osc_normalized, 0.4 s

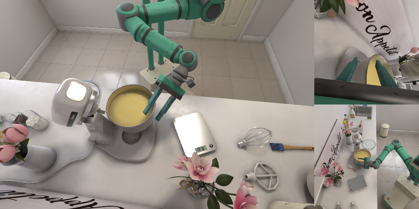R 323 -592 187, 17 -85 -49, -52 -50 69, 61. Camera 560 -735 755, -40 29 -87, 62 79 -2

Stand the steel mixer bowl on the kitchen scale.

[0.015, -0.100, -0.145, 0.000, 0.000, 0.000, 0.05]
